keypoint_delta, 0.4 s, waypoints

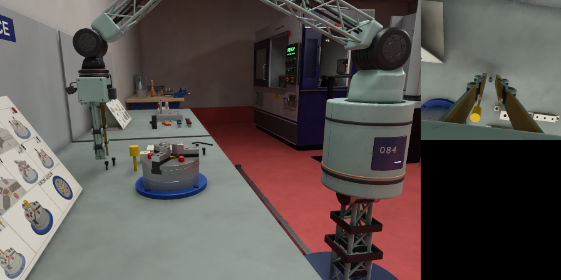R -365 239 917, 0 100 -1, -15 1 99, 29. Camera 307, 0 22 98, 100 1 0

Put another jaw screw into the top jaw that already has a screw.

R500520501
